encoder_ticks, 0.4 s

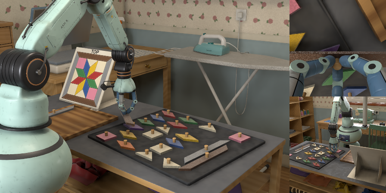R joints -9 42 99 -2 33 -12, 505 82 856, 1 0 -100, 92 39 1, 8, tips 0 -13 146, 10 6 146, -9 5 146. Torso joints 303. Base. Camera -631 -1018 1413, 72 63 -30, 65 -76 -2
1945,2526,3170,2024,2426,1908,8,0,-13,146,10,6,146,-9,5,146,303,0,0,2048

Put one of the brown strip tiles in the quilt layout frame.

1810,2572,3086,2006,2470,1848,0,0,-8,143,4,3,142,-3,1,143,303,0,0,2048
